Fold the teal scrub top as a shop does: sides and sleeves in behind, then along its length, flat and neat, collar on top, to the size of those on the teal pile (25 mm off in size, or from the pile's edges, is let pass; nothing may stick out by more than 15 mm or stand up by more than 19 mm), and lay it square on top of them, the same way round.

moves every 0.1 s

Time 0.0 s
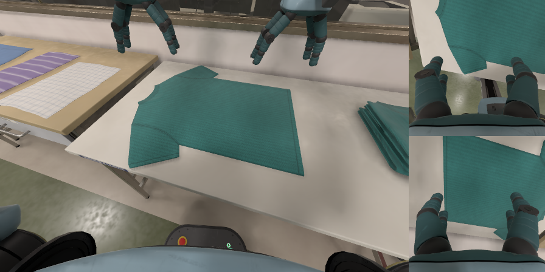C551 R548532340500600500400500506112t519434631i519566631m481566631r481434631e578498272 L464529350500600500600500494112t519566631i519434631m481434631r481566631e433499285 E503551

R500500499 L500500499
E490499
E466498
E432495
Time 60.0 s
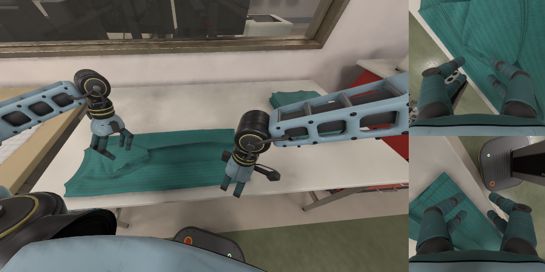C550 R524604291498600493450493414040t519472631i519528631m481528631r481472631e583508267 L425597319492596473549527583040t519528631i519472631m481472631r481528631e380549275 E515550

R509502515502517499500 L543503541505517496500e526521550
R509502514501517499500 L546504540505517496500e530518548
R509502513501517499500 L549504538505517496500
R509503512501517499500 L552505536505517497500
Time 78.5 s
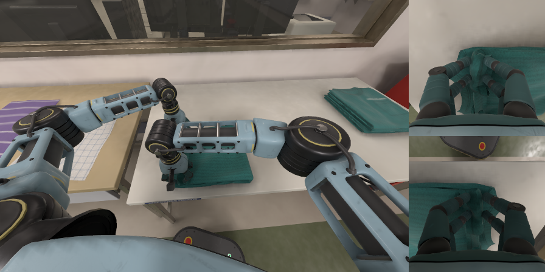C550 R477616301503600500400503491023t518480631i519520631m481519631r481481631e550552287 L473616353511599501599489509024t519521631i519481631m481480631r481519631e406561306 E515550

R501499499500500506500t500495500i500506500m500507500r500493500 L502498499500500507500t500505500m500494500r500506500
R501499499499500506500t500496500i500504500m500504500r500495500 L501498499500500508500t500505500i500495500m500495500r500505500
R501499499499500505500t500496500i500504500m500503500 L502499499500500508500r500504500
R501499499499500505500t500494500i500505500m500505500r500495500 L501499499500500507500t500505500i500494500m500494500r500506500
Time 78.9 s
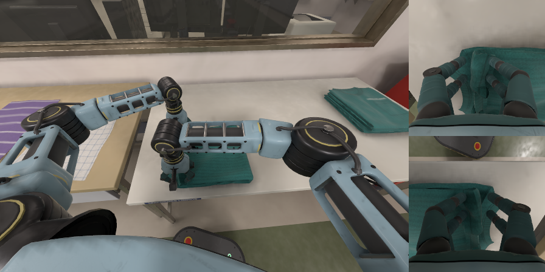C550 R477616301497600500400497491036t518474631i519526631m481527631r481473631e554553288 L473616353503600500600497509038t519528631i519473631m481473631r481527631e410560308 E515550

R502499499500500505500i500505500 L501499499499500507500
R501499499500500505500r500496500 L501499498499500507500
hold
hold
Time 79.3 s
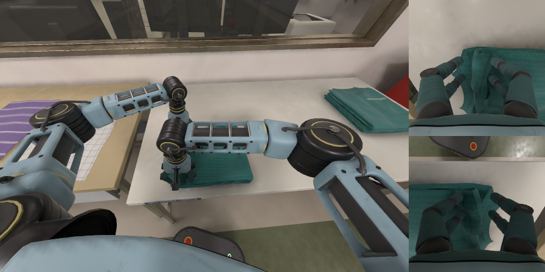C550 R477616301492600500401492491045t518469631i519530631m481530631r481470631e557554288 L473616353496600499600504509045t519530631i519469631m481469631r481530631e413560310 E515550

hold
hold
hold
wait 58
R507496501500500503500 L506495498500500505500
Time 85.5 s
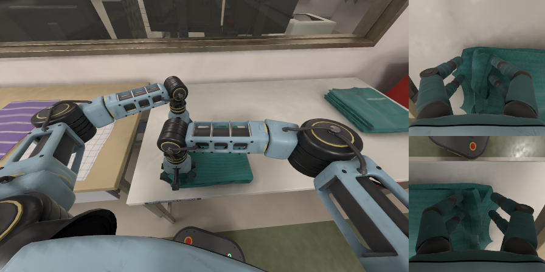C550 R477616301491600499401491491045t518469631i519531631m481531631r481469631e557554288 L473616353495600499599505509046t519531631i519469631m481469631r481531631e413560310 E515550

R512493503499500506500 L511492497500500510500
R516493505499500509500 L516493495499500512500
R517497506499500509500 L518497493499500512500
R514502507499500509500 L515501493499500510500
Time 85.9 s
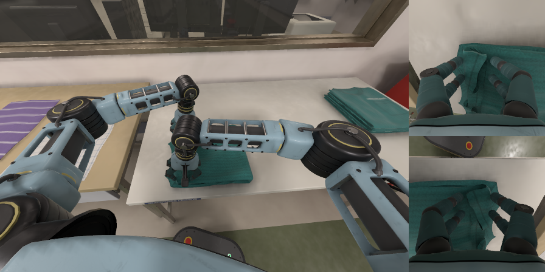C550 R481614303483598499402482491045t518469631i519531631m481531631r481469631e564555287 L477614352483598498598517509046t519531631i519469631m481469631r481531631e420559313 E515550

R510505506499500509500 L511504492500500509500
R505505504500500507500 L505505494500500507500
R500504502500500505500 L500504495500500505500
R494502500500500503500 L495502497
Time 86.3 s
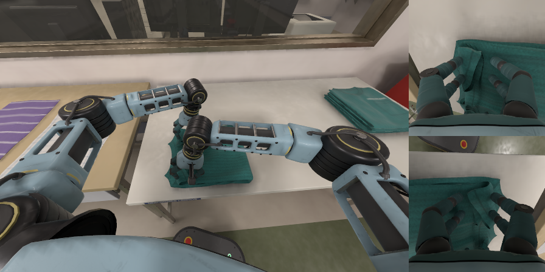C550 R483616305476597498403475491045t518469631i519531631m481531631r481469631e570557286 L479616351476597498597524509046t519531631i519469631m481469631r481531631e425560315 E515550

R489501499 L489501497499500502500
R486500498500500502500 L486500497499500502500
R485499497500500503500 L485499497500500503500
R485499497500500503500 L485499497500500503500
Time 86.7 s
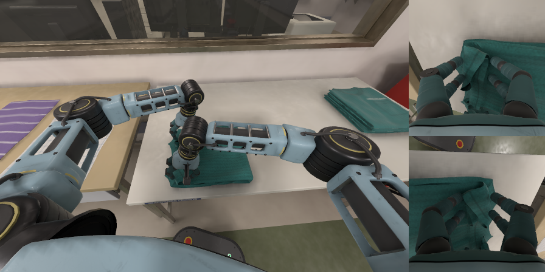C550 R478616305473596498404473491046t518469631i519531631m481531631r481469631e567558287 L474616350473596497596527509046t519531631i519469631m481469631r481531631e423559314 E515550

R485498497500500504500 L484498498500500503500
R484498497 L484498498500500503500
R484498497500500504500 L484498498500500504500
R484499498500500504500 L484499498500500504500
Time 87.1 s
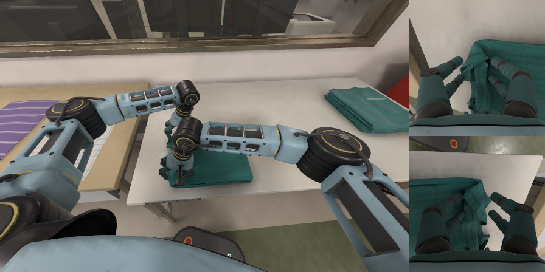C550 R473615304470595497405469491046t518469631i519531631m481531631r481469631e564559287 L469616350470595497595530509046t519531631i519469631m481469631r481531631e419559313 E515550

R484499498500500504500 L485499497499500504500
R485499498500500504500 L484499497499500504500
R484499497500500503500 L485498497
R484499497500500504500 L484498498500500504500
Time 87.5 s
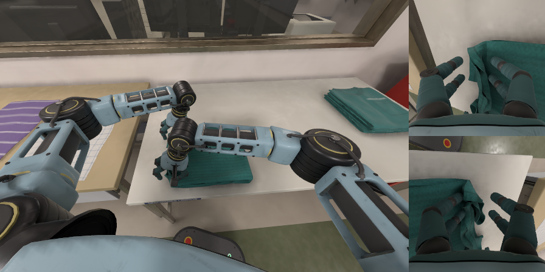C550 R467615304466594497406466492046t518469631i519531631m481531631r481469631e561560287 L464615349466594497594534508046t519531631i519469631m481469631r481531631e417559312 E515550

R484499497500500504500 L484498498500500504500
R485499497500500504500 L484499497500500504500
R485499498500500503500 L485498497500500504500
R485499498500500503500 L485498498500500503500e493495497
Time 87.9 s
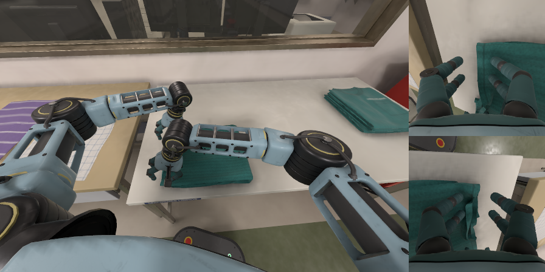C550 R462615303462593497408462492046t518469631i519531631m481531631r481469631e558561287 L458615348462592497592538508046t519531631i519469631m481469631r481531631e414558311 E515550

R484498498500500504500 L485498498500500503500e494491498
R485498497500500504500 L484499498500500503500e494491498
R485498497500500504500 L484499497499500504500e493493497
R485499497500500504500 L484498497499500504500e495494498
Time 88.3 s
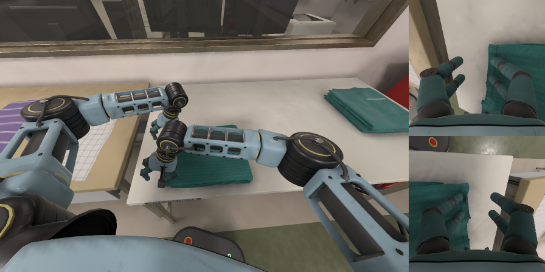C550 R457615303459591496409459492046t518469631i519531631m481531631r481469631e554562287 L453615348459591496591541508046t519531631i519469631m481469631r481531631e412556310 E515550

R484498497 L485497497499500504500
R485491497500500503500 L486491498
R488483498 L488483498e492489496
R496473499500500500500 L495474498501500500500e494481498
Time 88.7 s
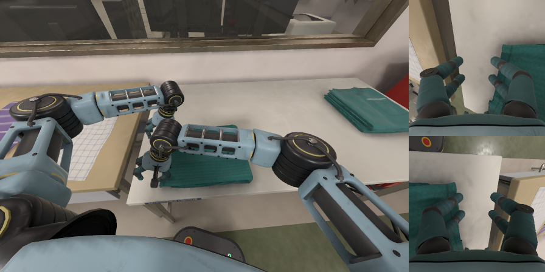C550 R452612302456590496411456492046t518469631i519531631m481531631r481469631e551562286 L448612348457590496590544508046t519531631i519469631m481469631r481531631e409554309 E515550

R504467499500500498500e498490502 L504467499501500498500e499474500
R514464500501500495500e505480503 L514463500501500496500e504473502
R521465500501500494500 L521464501500500494500e509474504
R518474500501500495500 L518473501500500495500e506481502
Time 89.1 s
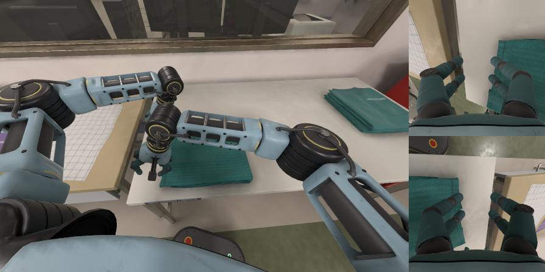C550 R456601303461592497409461492046t518469631i519531631m481531631r481469631e552557287 L452601348461592497592539508046t519531631i519469631m481469631r481531631e409545309 E515550

hold
R504494500
hold
hold
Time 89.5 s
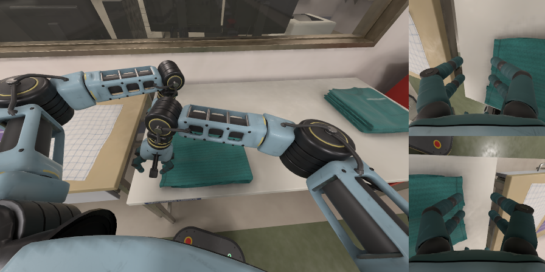C550 R458599303462593497408462491046t518469631i519531631m481531631r481469631e553554287 L454599348462593497592538508046t519531631i519469631m481469631r481531631e410543309 E515550

hold
hold
hold
L501499498
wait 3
B500499500
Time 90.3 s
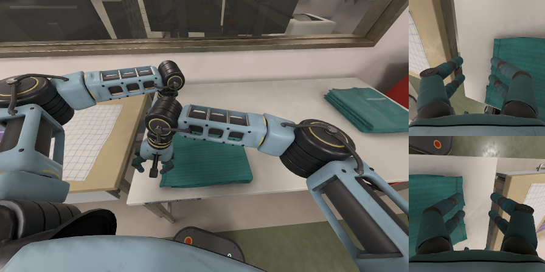C550 R458599303462593497408462491046t518469631i519531631m481531631r481469631e553554287 L454599348462593497592538508046t519531631i519469631m481469631r481531631e410543309 E515550

B503492500
B508480500
B514466500
B518454500
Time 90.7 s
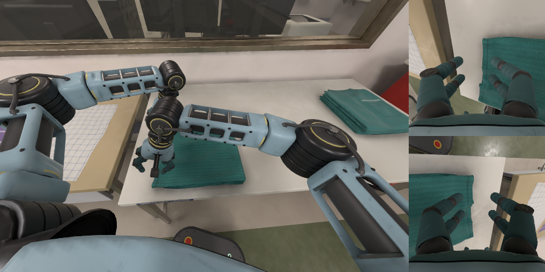C550 R459599303463593497408463491046t518469631i519531631m481531631r481469631e553554287 L455599348463593497592538508046t519531631i519469631m481469631r481531631e410543310 E515550

R504499499 B521447500
B522444500
B521445500
B519450500
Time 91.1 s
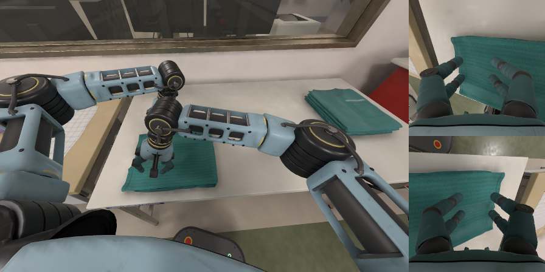C550 R458599303462593497408462491046t518469631i519531631m481531631r481469631e550554287 L454599348462593496592538508046t519531631i519469631m481469631r481531631e407543309 E515550

B516460499
B511473499
B505487500
hold
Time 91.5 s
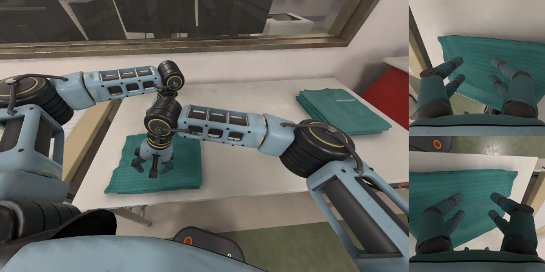C550 R457598303462592497408462491046t518469631i519531631m481531631r481469631e552554287 L453598348462592497592538508046t519531631i519469631m481469631r481531631e409542309 E515550

R497500498500500499500
R499500499
hold
L503499499500500500500
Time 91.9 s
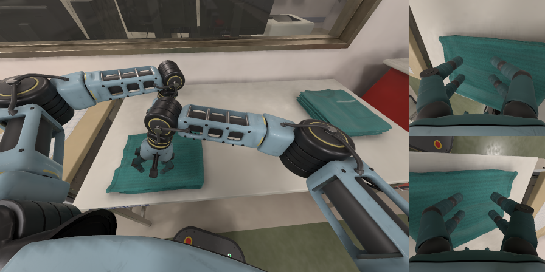C550 R458599303463593497408463491046t518469631i519531631m481531631r481469631e553554287 L454599348462593497592538508046t519531631i519469631m481469631r481531631e410543309 E515550

hold
hold
R507501499i500499500r500501500 L507500500i500501500r500499500
R515502499500500499500t500501500m500499500 L514501501500500499500t500499500m500501500
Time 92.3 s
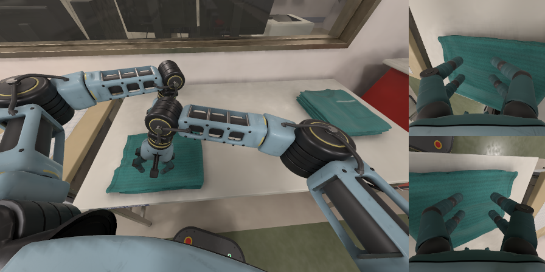C550 R459599303463593497408463491045t518469631i519531631m481531631r481469631e554554288 L455599348463593497592537508046t519531631i519469631m481469631r481531631e411543309 E515550

R524503499500500498500t500504499i500494499m500493499r500507499 L523503502500500498500t500496499i500507499m500506499r500493499
R528503498500500497500t500501500i500499500m500499500r500501500 L528504502500500497500t500497500i500503500m500503500r500498500
R531504498500500497500t500506499i500491498m500491498r500509498 L531504502501500497500t500494499i500509499m500509499r500491499
R534504498500500496500t500500501i500500501m500500501r500501500 L534504503501500496500t500501500i500500501m500499500r500500501
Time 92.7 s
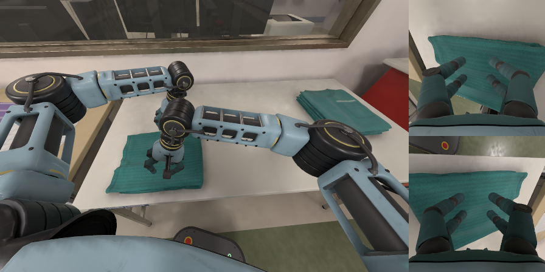C550 R468600303465594497407465492036t518473631i519526630m481525630r481474631e560554288 L464600349465594497593535508035t519526631i519475631m481475630r481525631e416543312 E515550

R537505498500500496500t500504499i500494499m500494499r500507499 L537504504501500496500t500497499i500506499m500505499r500494499
R539505498501500496500t500500501i500501500m500500501r500500501 L538505504501500496500t500501500i500500501m500500501r500500501
R540506498501500496500t500501500i500500501m500501500r500499500 L539506504501500496500t500499501i500499500m500500501r500501500
R540506498500500496500i500500501m500500501r500500501 L539505504501500496500t500501501i500499500r500501500
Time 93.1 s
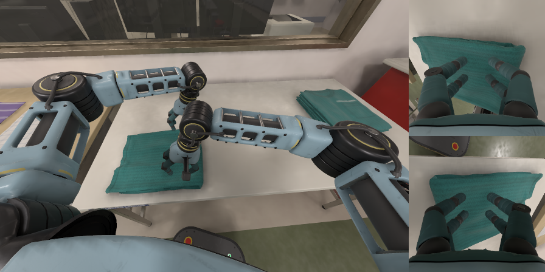C550 R478602302469595498405469491035t518474631i519525630m481524631r481476631e570554286 L474602351469595497595531508034t519526630i519476631m481475631r481524631e424544316 E515550

R539506498500500496500t500501500m500501500r500499500 L539505503501500496500t500497500i500505499m500505499r500495499
R538505498500500496500i500499500m500499500r500501500 L537505503501500496500t500497500i500501500m500502500r500499500
R536505499500500496500t500505499i500494498m500493498r500506498 L535505503501500496500t500495499i500507498m500508498r500493498
R533504499500500496500t500501500i500499500m500499500r500501500 L532504503501500496500t500498500i500499500m500500501r500501500
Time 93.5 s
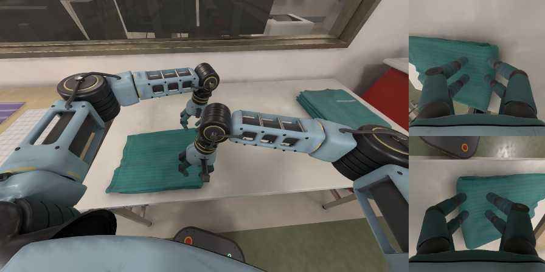C550 R492604302473596498404473491030t518477631i519523631m481522630r481478630e580554284 L487604353473596497596527509027t519523631i519479630m481479630r481521630e434546318 E515550

R529504499t500504499i500493499m500493499r500506499 L529504502
R524503498500500497500t500500501i500501501m500502501r500498501 L524503502500500497500i500497501m500497501r500503501
R516502498 L516502501
hold
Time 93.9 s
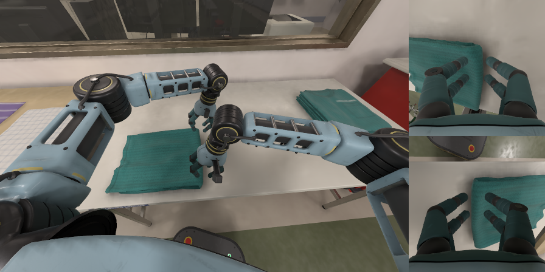C550 R499605302475597498403475492028t518477631i519522631m481522631r481478631e586554282 L495605353476597497597524509030t519523631i519477631m481477631r481523631e440547318 E515550

hold
Ri500501500
hold
hold
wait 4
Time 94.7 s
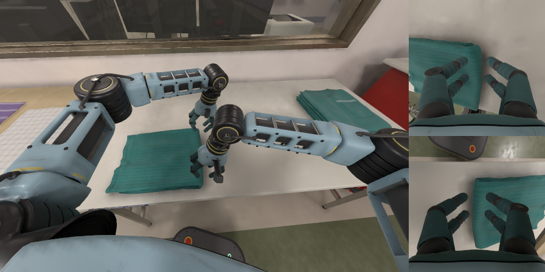C550 R500605302476597498403476491030t518477632i519523631m481523631r481477631e586554281 L495605354476597497597524509030t519523631i519477631m481477631r481523631e441547318 E515550

R500506499500500503500 L499505499500500503500
R500512499500500506500 L499512499500500507500
R500517499499500509500 L499517498499500509500
R501518500499500510500 L500518499499500510500
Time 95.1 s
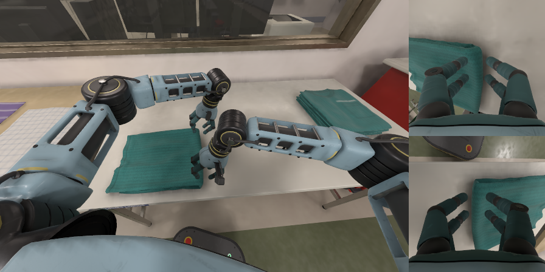C550 R500609302470595497405470492030t518477632i519523631m481523631r481477631e588557280 L495609353470595497595530509030t519523631i519477631m481477631r481523631e444548319 E515550

R501519500499500511500 L500518498499500510500
R500519500499500510500 L499518498500501510500
R499519499500500507500 L499518498
R499518499500500504500 L498518498500500504500
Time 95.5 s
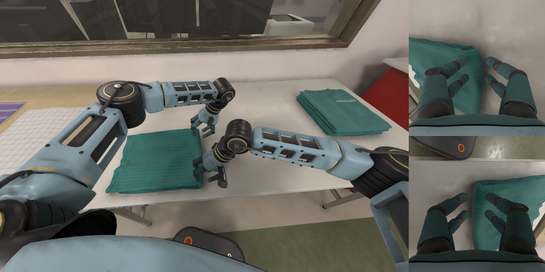C550 R499615302460592496409460492030t518477632i519523631m481523631r481477631e592563277 L494615353460592496591540508030t519523631i519477631m481477631r481523631e449551318 E515550

R498515499 L498515499500500502500
R498512499 L498512499
R498508499 L499508499
R499505499
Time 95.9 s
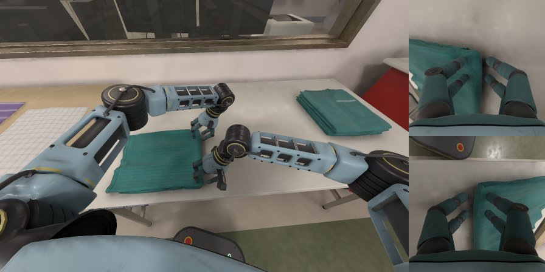C550 R499619302460591496409459492030t518477632i519523631m481523631r481477631e592565276 L494619353459591496591541508030t519523631i519477631m481477631r481523631e451553318 E515550

L499502499
L500501499
hold
L500500499
hold
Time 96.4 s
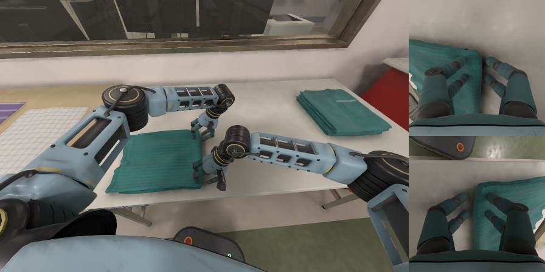C550 R499619302460591496409459492030t518477632i519523631m481523631r481477631e592566276 L494619353459591496591541508030t519523631i519477631m481477631r481523631e451553318 E515550

hold
hold
hold
R499500500
hold
hold
R500500499t500500499
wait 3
Li500500501
hold
Rt500501500i500496499m500496499r500504499 Lt500498500i500504499m500504499r500497499
R499500499t500506499i500489497m500489497r500510497 L498500499t500494499i500510497m500511497r500490498
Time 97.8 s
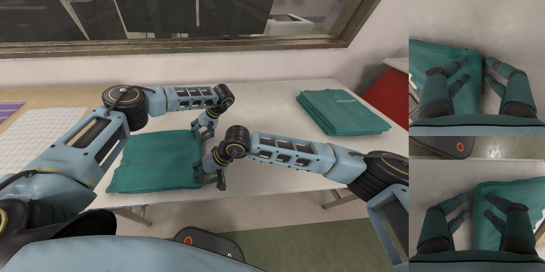C550 R499619302460591496409459492028t518478631i519522631m481522631r481478631e592566276 L494619353459591496591541508028t519522631i519478631m481478631r481522631e451553318 E515550

R498500499t500502500i500495499m500495499r500504499 Lt500498499i500506498m500505498r500495499
R497501499t500510497i500485495m500485495r500515495 L497500499t500491497i500515495m500514495r500486496
R497501499t500501500i500499500m500499500r500500501 L498501499t500499500i500501500m500501500r500499500
R497501499t500506498i500491497m500491497r500509497 L498501499t500494499i500508498m500509498r500492498
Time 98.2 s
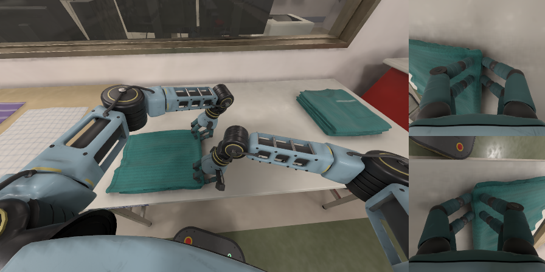C550 R498620302460591496409459492012t518484629i519513629m481512629r481487629e591566277 L493620353459591496591541508013t519516629i519487629m481487628r481514629e450553318 E515550

Rt500498502i500502502m500502502r500497502 L498501498t500501501i500500501m500499501r500500501
R498500499t500505499i500493498m500493498r500507498 L497500498t500492497i500513495m500512496r500486495
R497501499t500512496i500483493m500483493r500517493 L497500499t500484493i500524488m500523488r500475487
R497501499t500518492i500474486m500475486r500526486 L497500499t500483492i500525486m500525486r500474485
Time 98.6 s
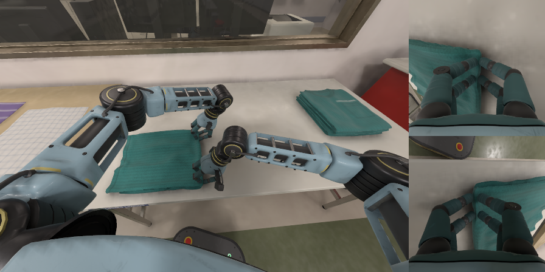C550 R497620302460591496409459492002t518489628i519507627m481508628r481491628e591566277 L492620353459591496591541508000t519511628i519494627m481491628r481508628e449553318 E515550

R497501499t500517492i500476486m500475486r500525486 L498501499t500485493i500522487m500525486r500475485
R497501499t500514494i500479489m500478488r500522488 L498501499t500486494i500521488m500523487r500476487
R497501499t500516492i500476485m500474484r500525485 L498501499t500481490i500527482m500530480r500470480
R497502498r500526485 L497501499t500480489i500528480m500531479r500469478
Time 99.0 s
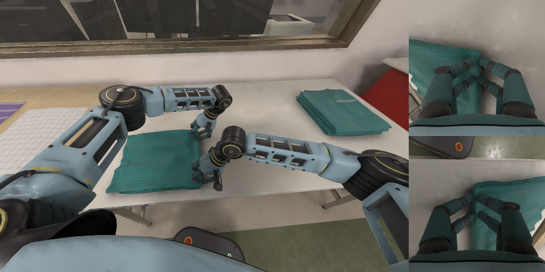C550 R496620302460591496409459492001t519489628i519507628m481508628r481491628e590566278 L492620353459591496591541508000t519511628i519494627m481491628r481508628e449553318 E515550

R497502499t500522487i500469477m500467476r500533476 L497501499t500475485i500533473m500536472r500464471
R497502499t500523487i500467476m500466475r500535475 L497502499t500474484i500534472m500537470r500463469
Rt500523486i500467475m500466474
hold
hold
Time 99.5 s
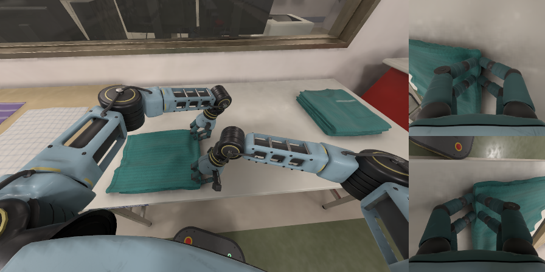C550 R495620302459591496409459492001t519490628i519507628m481508628r481491628e589566278 L491620353459591496591541508000t519511628i519495627m481492628r481508628e448553319 E515550

Rt500526484i500464471m500463470r500537470 Li500535471m500538469r500462469
Rt500526483i500463469m500462468r500538468
Lr500462468
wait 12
R499498499500500499500 L498497499500500499500
R498495499500500498500 L497494499501500497500
R497491499501500496500 L496490499501500496500
R496487499501500496500 L495487499501500495500
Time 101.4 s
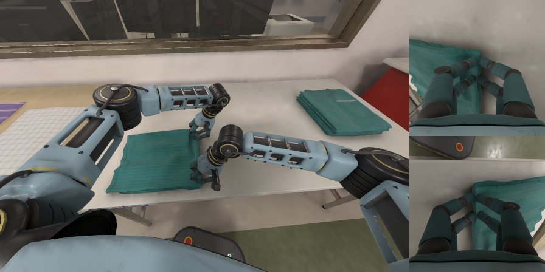C550 R495619302462592497408462492001t519490628i519506628m481508628r481491628e588565278 L490619353462592497592538508000t519511628i519495627m481492628r481508628e446553319 E515550

R496484498501500495500 L495484499500500495500
R496483498500500495500 L496482499500500495500
R496483498500500494500 L496482499500500495500
R496483498500500494500t500527483 L496482499500500495500
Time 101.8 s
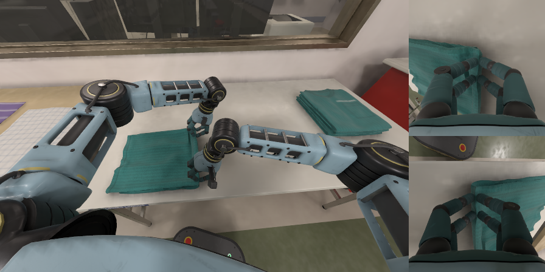C550 R494613302467594497406467492001t519490628i519506628m481508628r481491628e585562281 L489613353467594497594533508000t519511628i519495627m481492628r481508628e441550319 E515550

R496483498501500494500 L496483499501500494500
R496483498501500495500 L496484499501500495500
R497485498501500496500 L497486499501500495500
R498488499500500496500 L497488499
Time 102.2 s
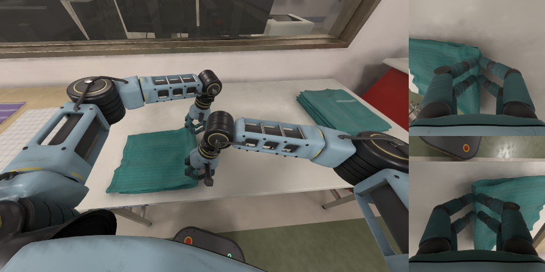C550 R493608301473596498404472492001t519490628i519506628m481508628r481491628e582558283 L488608353473596498596527508000t519511628i519495627m481492628r481508628e436548318 E515550

R499492499 L498491499500500498500
L499495499
hold
hold
hold
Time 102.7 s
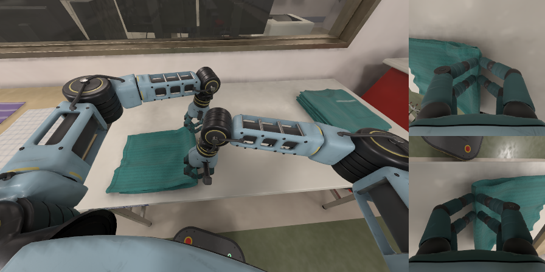C550 R493607301474597498404474492001t519490628i519506628m481508628r481491628e581556284 L488607353474597498596526508000t519511628i519495627m481492628r481508628e435547318 E515550

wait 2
R500498499 L500498499e501497500
R500494499 L500493499e501492500
R500487499e500486500 L500486499e501485500
R500479499e501479500 L500478499e501478500
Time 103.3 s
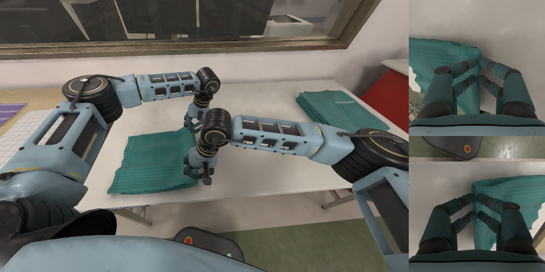C550 R493607301474597497404474492001t519490628i519506628m481508628r481491628e581557283 L488607353474597498596526508000t519511628i519495627m481492628r481508628e435548318 E515550

R501471499e501473500 L501471499e501473500
R501464499e501469500 L501464499e501469500
R501465499e501469500 L501465499e501469500
R500466499e500470500 L500466499e501469500
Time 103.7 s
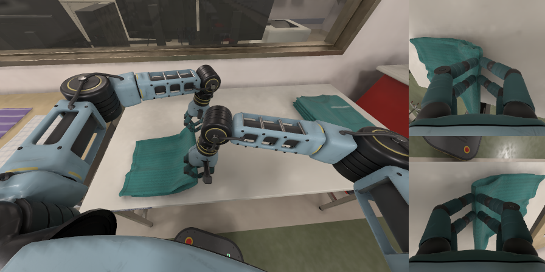C550 R493605302474597498404474492001t519490628i519506628m481508628r481491628e581556284 L488605353474597498596526508000t519511628i519495627m481492628r481508628e435547318 E515550

R500470499e500471500 L500470499e501470500
R500469499e500470500 L500469499e501470500
R500471498e500470500 L500470499e501471500
R501470498e501470500 L501469498e501471500
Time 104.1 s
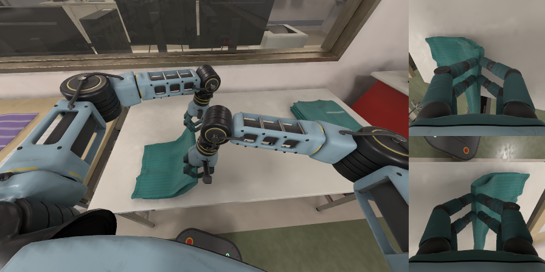C550 R493605301474597497404474492001t519490628i519506628m481508628r481491628e581556284 L488605353474597498596526508000t519511628i519495627m481492628r481508628e435547318 E515550

R501472498e501473500 L501471498e501473500
R501473499e501475500 L501473499e501475500
R500475499e500476500 L500475499e501476500
R500476499e500476500 L500476499e501476500
